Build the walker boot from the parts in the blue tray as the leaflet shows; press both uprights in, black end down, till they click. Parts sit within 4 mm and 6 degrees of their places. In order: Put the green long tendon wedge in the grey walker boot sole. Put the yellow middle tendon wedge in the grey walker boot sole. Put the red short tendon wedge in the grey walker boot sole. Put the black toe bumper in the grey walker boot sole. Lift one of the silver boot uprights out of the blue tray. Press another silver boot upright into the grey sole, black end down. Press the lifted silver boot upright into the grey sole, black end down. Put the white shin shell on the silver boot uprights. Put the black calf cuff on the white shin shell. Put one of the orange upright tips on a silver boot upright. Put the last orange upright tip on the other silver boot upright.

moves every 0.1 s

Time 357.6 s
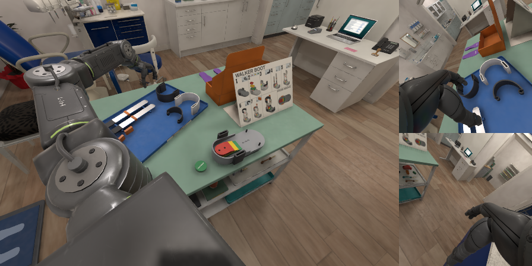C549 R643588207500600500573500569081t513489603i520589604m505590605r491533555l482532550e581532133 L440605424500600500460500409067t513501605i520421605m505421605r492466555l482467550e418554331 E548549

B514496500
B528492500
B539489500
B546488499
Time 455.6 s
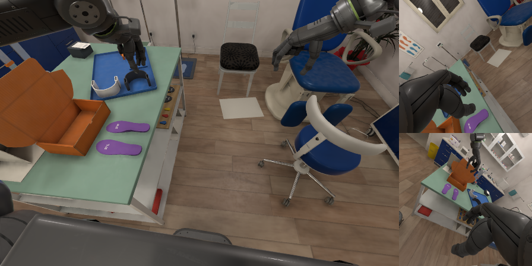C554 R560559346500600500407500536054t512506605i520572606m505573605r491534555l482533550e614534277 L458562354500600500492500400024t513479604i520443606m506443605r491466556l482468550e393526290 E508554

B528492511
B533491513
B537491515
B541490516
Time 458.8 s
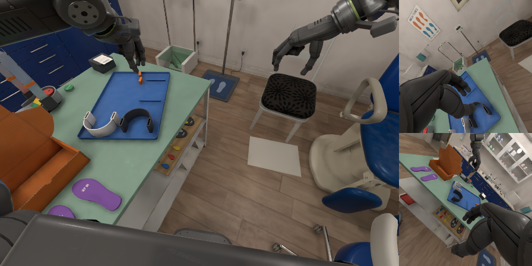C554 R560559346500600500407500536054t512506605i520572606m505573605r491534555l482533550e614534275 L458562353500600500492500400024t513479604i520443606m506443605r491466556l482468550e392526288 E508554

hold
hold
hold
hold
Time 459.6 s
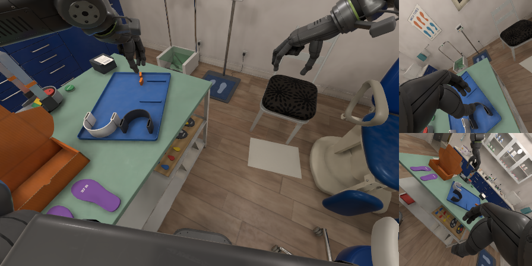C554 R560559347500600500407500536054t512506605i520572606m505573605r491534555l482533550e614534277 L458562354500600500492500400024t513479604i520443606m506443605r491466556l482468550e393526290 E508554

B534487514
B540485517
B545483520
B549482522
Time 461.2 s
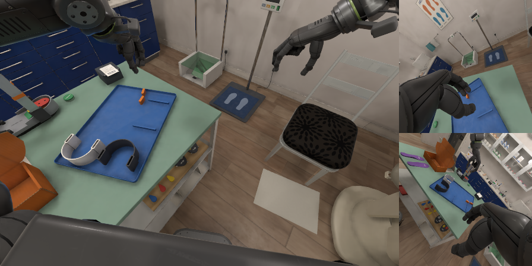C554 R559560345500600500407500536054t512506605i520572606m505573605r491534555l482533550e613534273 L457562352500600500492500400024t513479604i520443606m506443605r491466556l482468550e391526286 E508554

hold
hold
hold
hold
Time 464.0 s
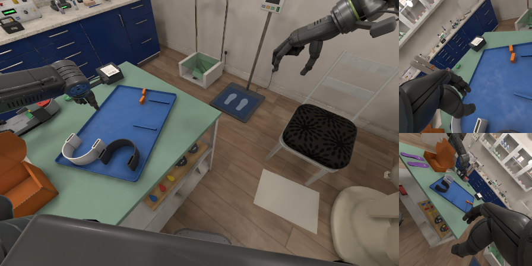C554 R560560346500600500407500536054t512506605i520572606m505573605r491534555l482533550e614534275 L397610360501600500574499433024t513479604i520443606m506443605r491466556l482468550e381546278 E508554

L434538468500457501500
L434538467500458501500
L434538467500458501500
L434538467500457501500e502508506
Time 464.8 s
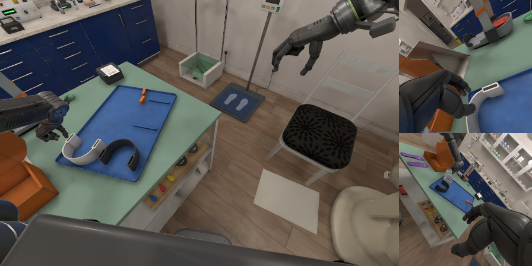C554 R560560346500600500407500536054t512506605i520572606m505573605r491534555l482533550e614534275 L356636341502600500599499516024t513479604i520443606m506443605r491466556l482468550e382553279 E508554

L477528487
L490519493500493501500
L496510496
hold
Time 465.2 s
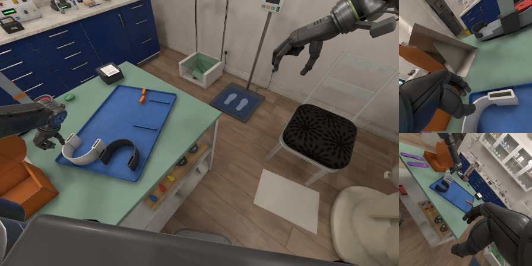C554 R560560346500600500407500536054t512506605i520572606m505573605r491534555l482533550e614534275 L350643338501600500596499529024t513479604i520443606m506443605r491466556l482468550e384556282 E508554

hold
L501499499
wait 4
L501498500
hold
hold
hold
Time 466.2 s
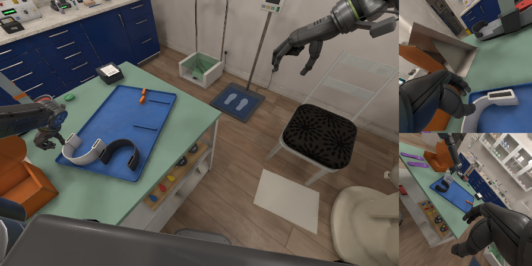C554 R560560346500600500407500536054t512506605i520572606m505573605r491534555l482533550e614534275 L350643338501600500596500530024t513479604i520443606m506443605r491466556l482468550e384557283 E508554

hold
L501509498501500501500
L501518498e505514506
L501525498e508517509
L501527498
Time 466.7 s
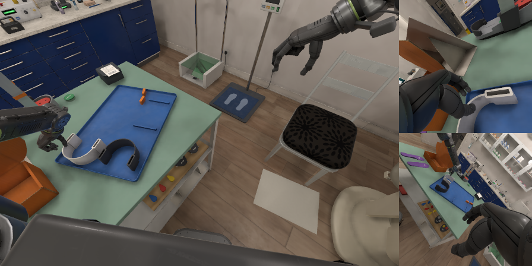C554 R560559346500600500407500536054t512506605i520572606m505573605r491534555l482533550e614534275 L350648338500600500596500530024t513479604i520443606m506443605r491466556l482468550e385559284 E508554

L501526498
L501522498
L501515498
hold
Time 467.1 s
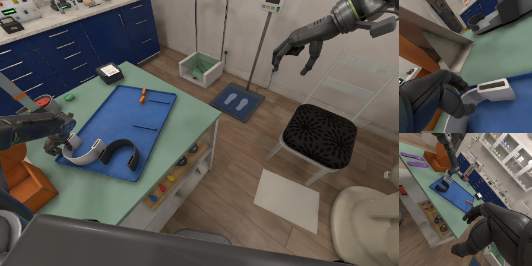C554 R560560346500600500407500536054t512506605i520572606m505573605r491534555l482533550e614534275 L350656338500600500596500530024t513479604i520443606m506443605r491466556l482468550e388564287 E508554

hold
hold
hold
Rt500502500i500499500m500497500 Lt500498501i500505500m500503500
Rt500508500i500493500m500492500 Lt500496501i500507500m500505500
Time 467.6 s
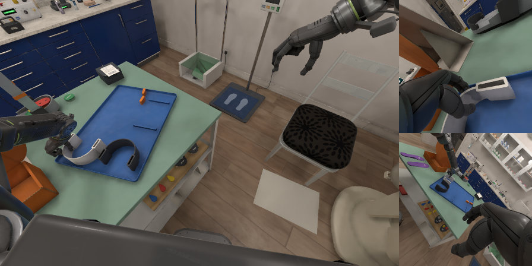C554 R560559346500600500407500536053t512506605i520572606m505572605r491534555l482533550e614534275 L350656338500600501596500530023t513479604i520444606m506443605r491466556l482468550e388565287 E508554

Rt500511500i500489500m500488500 Lt500495500i500507500m500506500
Rt500511500i500489500m500488500 Lt500493500i500507500m500506500
Rt500509500i500494500m500494500 Lt500494500i500507500m500506500
Rt500503500i500495500m500496500 Lt500495500i499507500m500506500
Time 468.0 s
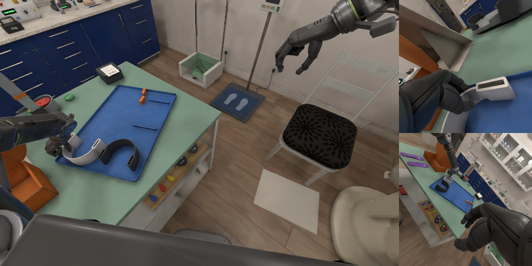C554 R560560346500600500407500536029t513518605i520560606m505559606r491534555l482533550e614534275 L350656338500600501596500530008t513472605i521453606m506451606r491466556l482468550e388565287 E508554

Rt500499500i500498500 Lt500494500i499506499m500506500
Rt501505499i500495499m500496499 Lt500494500i499502499m500506500
Rt500502500i500499500m500500499 Lt500497499i500503499m500501499
Rm500501500 Lt501485494i498509497m499506496r500500499l500499499
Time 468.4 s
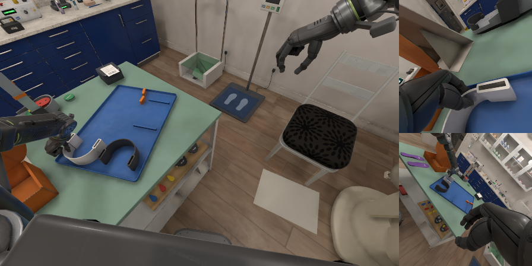C554 R560560346500600500407500536022t513521604i520556605m505556605r491534555l482533550e614534275 L350656338500600501596500530001t513469606i520455606m506455606r491466556l482468550e388565287 E508554

Lt503473486i496516493m498512492r500500497l500500498
Lt505465479i494520490m498517489l501500498
Lt505467480l501500498
L501498499t505466479i494520489r500500498l501499498
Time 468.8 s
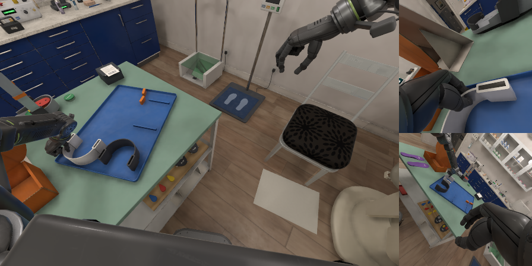C554 R560560346500600500407500536024t513521605i520557606m505558605r491534555l482533550e614534275 L350657338500600501596500530000t512467604i520457606m506456605r491466553l482467548e388565287 E508554

Lt506466480r500500498
Li494520490r500500498l500500498
R502501498500501500500
R509506497500507500500 Li493518491r500500498l500500498
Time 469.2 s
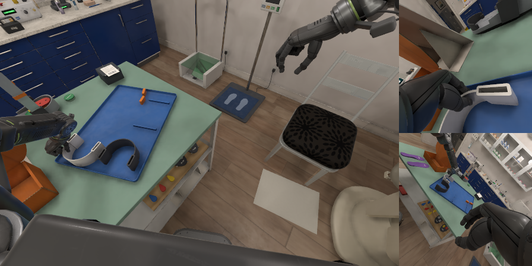C554 R560560346500600500407500537024t513521605i520557606m505558605r491534555l482533550e614534275 L350656338500600501596500530000t512467604i520458605m505456605r491466551l482467545e388565287 E508554

R517514496500514500500
R530525494500524500500 Lt507466479i494518490r500499498l500499498
R540534493500533500500 L501496498
R548541492500540500500 L501486499
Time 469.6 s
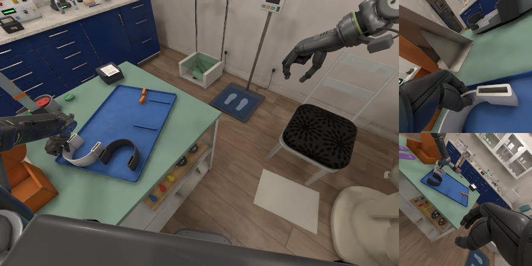C554 R567566345500600500417501556024t513521605i520557606m505558605r491534555l482533550e619537268 L350656338500600500596500530000t512467604i520458605m505456605r491466549l482466543e388565287 E508554

R552545491500544500500 L502475502500502500500r500499499l500499499
R554547490501545500500 L502465511500510500500
R554547490501546500500e516512462 L503458520500520500500
R554547490501546500500 L504454531500531500500
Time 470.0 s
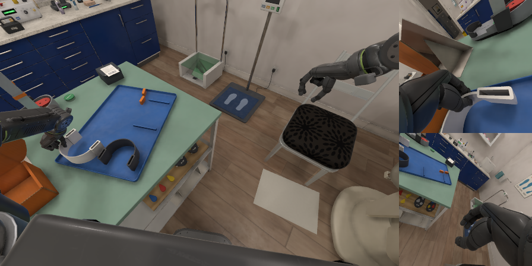C554 R584581343500600499454501589024t513521605i520557606m505558605r491534555l482533550e626542255 L351647341500600500598500521000t511467604i520459605m505456605r492465548l481465543e385560284 E508554

R554547491501546500500 L506452538500538500500
R555548491501546500500 L508452540500542500500
R555548491500546500500 L511453538500544500500e492483488
R555548491500547499500 L517455531501544500500
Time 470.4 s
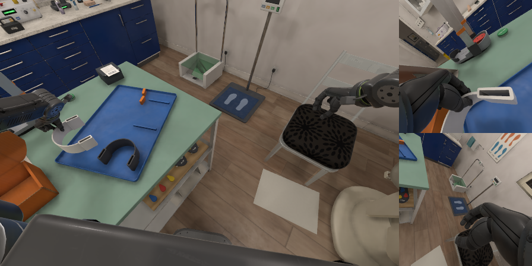C554 R601597341499600499503501600024t513521605i520557606m505558605r491534555l482533550e629546247 L353632354500600500597500478000t511467604i520459605m505456605r492465548l481465543e382554280 E508554

R555547491500547499500 L524456522501544500500t508465479m498516490r500499499
R555547491501547499500 L533459511501544500500
R555548491501547499500 L541460501500544500500
R555548491500547499500 L550463491500544500500
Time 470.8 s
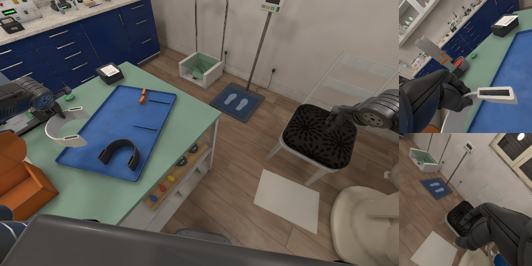C554 R618612338499600500552501585024t513521605i520557606m505558605r491534555l482533550e629550247 L362620359499600500576500435000t512467604i520459605m506456605r492464547l481465542e378551271 E508554

R555548492500547499500 L555465484500544499500
R552545492500545498500e492511526 L556468480500542499500
R548542493500541498500 L553471479500538499500
R539533494500534498500 L544477482500531499500
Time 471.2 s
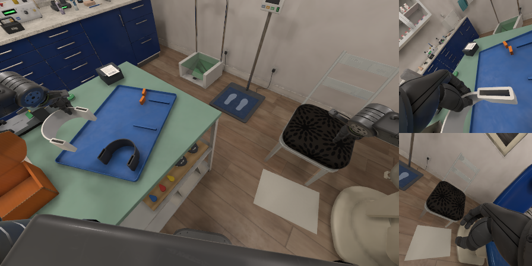C554 R635627336499600500586501551024t513521605i520557606m505558605r491534555l482533550e627554254 L379609355499600500539501408000t512468604i520459605m506456605r492464547l481465542e374552259 E508554

R529525495500525499500 L533483486500523499500
R517515496500516499500 L520490491499514499500
hold
R503502498 L504498496499503499500
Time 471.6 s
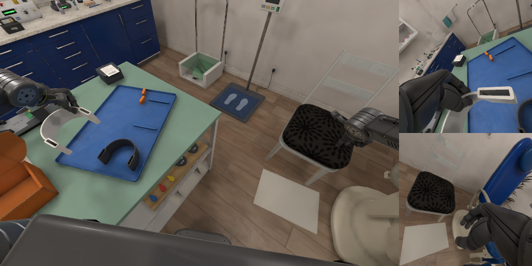C554 R642633335499600500595501530024t513521605i520557606m505558605r491534555l482533550e625556259 L387605351499600501519501402000t512468604i520459605m506456605r492464547l481465542e373552255 E508554

R501500499 Lt509465478i494518490
hold
hold
L500499499
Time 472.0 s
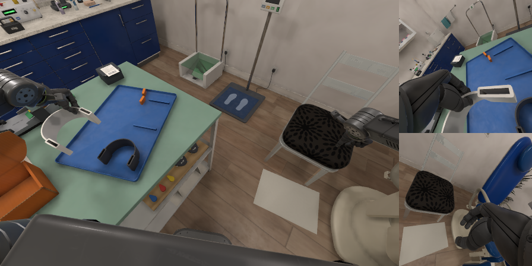C554 R643633335500600500596500529024t513521605i520557606m505558605r491534555l482533550e625557259 L387605351500600500518500402000t513467604i520458605m506456605r492464547l481465542e373553255 E508554

hold
B498501504
B492503517
B484506534
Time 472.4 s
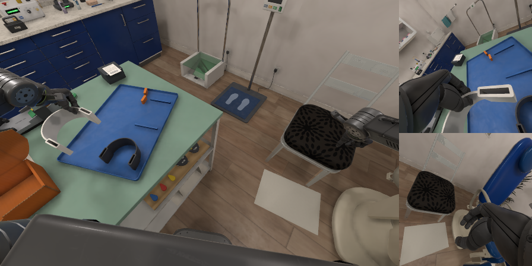C554 R642634335499600500596501529024t513521605i520557606m505558605r491534555l482533550e624556258 L387605351500600500518500402000t513467604i520458605m506457605r492464547l481465542e372552254 E508554

B476508549
B470510559
B467511565
B467510565
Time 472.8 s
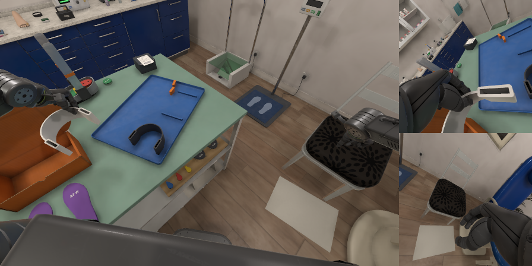C554 R643633335500600500596500529024t513521605i520557606m505558605r491534555l482533550e625556258 L387605351500600500518500402000t513467604i520458605m506456605r492464547l481465542e374553254 E508554

B470509560
B476508549
B484506534
B492503517
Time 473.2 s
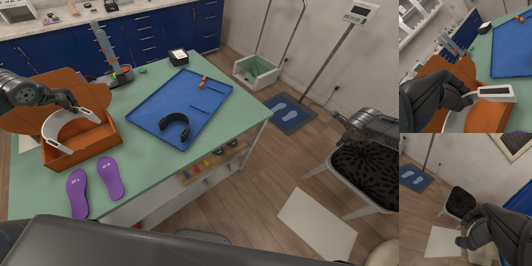C554 R643633336500600500596500529024t513521605i520557606m505558605r491534555l482533550e625557261 L388605352500600501518500402000t513467604i520458605m506456605r492464547l481465542e374553256 E508554

B496504512
B494509522
B489516540
B485521553
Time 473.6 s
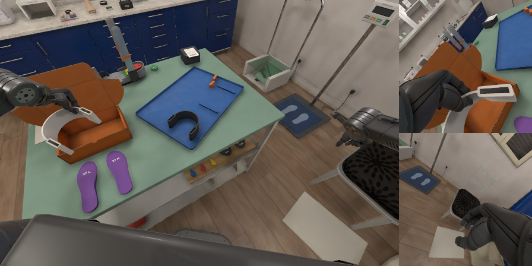C554 R642635335499600500596501529024t513521605i520557606m505558605r491534555l482533550e622556258 L386604351499600500518500402000t513467604i520458605m506457605r492464547l481465542e371552253 E508554

B483523560
B484523558
B486520550
B490513535
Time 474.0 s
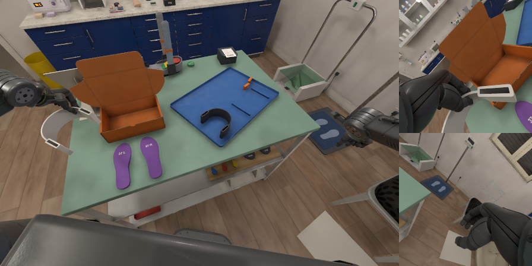C554 R643633335500600500596500529024t513521605i520557606m505558605r491534555l482533550e627557259 L388605351500600500518500402000t513467604i520458605m506456605r492464547l481465542e375553255 E508554

B496506517
B501505510
B505511520
B508521536
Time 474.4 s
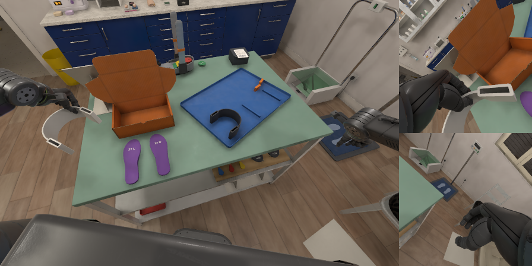C554 R642634336499600500596501529024t513521605i520557606m505558605r491534555l482533550e622557260 L387604352499600500518501402000t513467604i520458605m506457605r492464547l481465542e371552256 E508554

B510529551
B511535561
B512539568
B513540570
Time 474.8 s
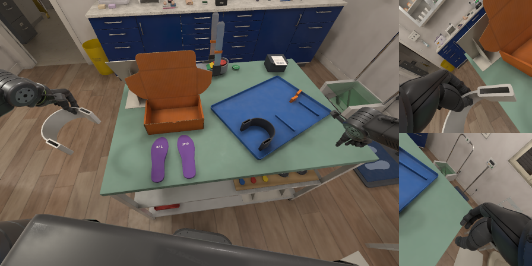C554 R642633335500600500596500529024t513521605i520557606m505558605r491534555l482533550e625556258 L387605351500600500518500402000t513467604i520458605m506457605r492464547l481465542e374552254 E508554

Li494519490m498515491 B513539567
B512535561
B510529552
B507521539
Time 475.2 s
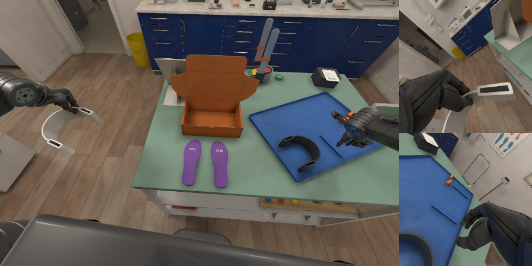C554 R643633335500600500596500529024t513521605i520557606m505558605r491534555l482533550e626556258 L387605351500600500518500402000t513467604i520458606m505456605r492464547l481465542e374552254 E508554

B504513522
hold
hold
hold
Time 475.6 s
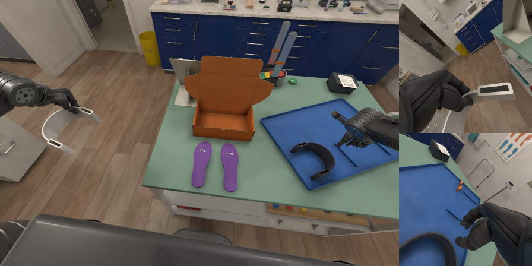C554 R643633335500600500596500529024t513521605i520557606m505558605r491534555l482533550e625557259 L388605351500600500518500402000t513467604i520458606m505457605r492464547l481465542e374553255 E508554

hold
Lt508465478i494520489
hold
hold
